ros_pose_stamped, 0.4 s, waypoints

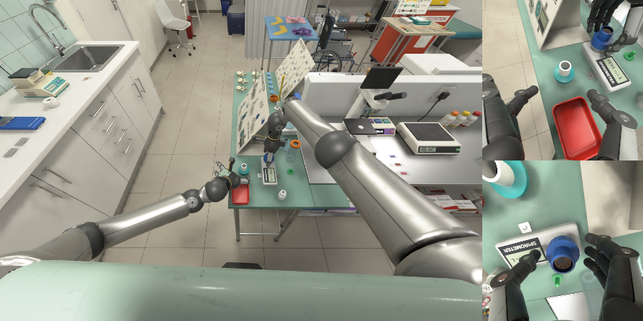R 663 -116 66, 0 1 -100, 99 -15 0, 71, tips 0 -45 145, 23 43 147, 0 43 147, -23 43 146. L 543 37 89, 69 -26 -67, -35 -94 0, 79, tips 0 49 145, 23 -102 130, 0 -47 147, -23 -102 130. Base. Camera 130 4 760, 59 2 -81, 4 -100 0
right_pose: {position: {x: 0.6631, y: -0.1158, z: 0.0658}, orientation: {x: -0.757, y: -0.653, z: -0.004, w: 0.001}}
right_gripper: {position: 0.0711}
right_thumb: {thumb_x: 0.0000, thumb_y: -0.0453, thumb_z: 0.1451}
right_index: {index_x: 0.0230, index_y: 0.0430, index_z: 0.1468}
right_middle: {middle_x: 0.0000, middle_y: 0.0434, middle_z: 0.1469}
right_ring: {ring_x: -0.0230, ring_y: 0.0427, ring_z: 0.1465}
left_pose: {position: {x: 0.5429, y: 0.0371, z: 0.0888}, orientation: {x: 0.901, y: -0.161, z: 0.397, w: 0.072}}
left_gripper: {position: 0.0791}
left_thumb: {thumb_x: 0.0000, thumb_y: 0.0494, thumb_z: 0.1448}
left_index: {index_x: 0.0230, index_y: -0.1022, index_z: 0.1296}
left_middle: {middle_x: 0.0000, middle_y: -0.0474, middle_z: 0.1468}
left_ring: {ring_x: -0.0230, ring_y: -0.1022, ring_z: 0.1296}
base: {forward: 0.0000, left: 0.0000, turn_left: 0.000}

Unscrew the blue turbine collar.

right_pose: {position: {x: 0.6631, y: -0.1161, z: 0.0656}, orientation: {x: -0.757, y: -0.653, z: -0.004, w: 0.001}}
right_gripper: {position: 0.0528}
right_thumb: {thumb_x: 0.0000, thumb_y: -0.0349, thumb_z: 0.1451}
right_index: {index_x: 0.0230, index_y: 0.0327, index_z: 0.1468}
right_middle: {middle_x: 0.0000, middle_y: 0.0329, middle_z: 0.1469}
right_ring: {ring_x: -0.0230, ring_y: 0.0322, ring_z: 0.1464}
left_pose: {position: {x: 0.5429, y: 0.0369, z: 0.0889}, orientation: {x: 0.901, y: -0.162, z: 0.397, w: 0.072}}
left_gripper: {position: 0.0794}
left_thumb: {thumb_x: 0.0000, thumb_y: 0.0501, thumb_z: 0.1448}
left_index: {index_x: 0.0230, index_y: -0.1013, index_z: 0.1304}
left_middle: {middle_x: 0.0000, middle_y: -0.0473, middle_z: 0.1468}
left_ring: {ring_x: -0.0230, ring_y: -0.1013, ring_z: 0.1304}
